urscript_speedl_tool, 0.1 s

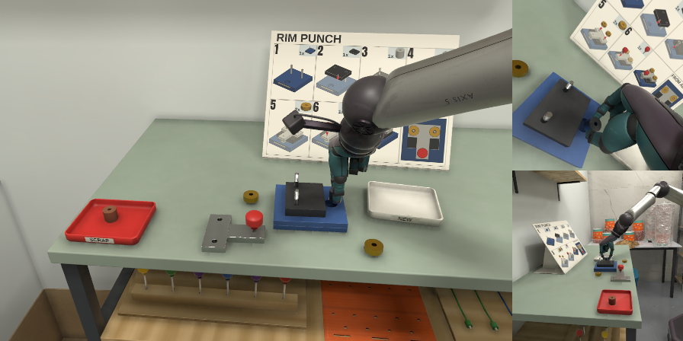R 145 392 600, 0 100 0, 8 0 100, 9, tips 16 29 124, 15 62 126, 7 45 63, -10 43 56, -22 42 51. Camera 444, 0 50 86, 100 1 0

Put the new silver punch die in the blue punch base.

speedl(in_tool([0.000, 0.000, 0.000, 0.00, 0.00, 0.00]), a=5)
rq_move(255)
set_thumb([0.000, 0.000, 0.000])
set_index([0.000, 0.000, 0.000])
set_middle([0.000, 0.000, 0.000])
set_ring([0.000, 0.000, 0.000])
set_little([0.000, 0.000, 0.000])
